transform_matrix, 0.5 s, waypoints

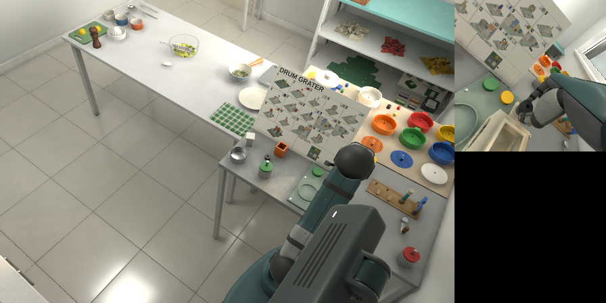R 177 -568 1000, 0 0 -100, 18 -98 0, 15, tips 15 25 124, 15 66 126, 7 45 63. Base. Camera -20 417 2150, 41 -47 -78, -69 -72 7
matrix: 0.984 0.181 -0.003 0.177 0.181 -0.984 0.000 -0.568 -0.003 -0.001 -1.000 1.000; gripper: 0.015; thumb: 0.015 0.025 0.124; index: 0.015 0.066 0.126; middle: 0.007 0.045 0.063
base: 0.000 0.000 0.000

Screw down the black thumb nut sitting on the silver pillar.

gripper: 0.012; thumb: -0.004 0.029 0.124; index: 0.033 0.063 0.126; middle: 0.007 0.045 0.068
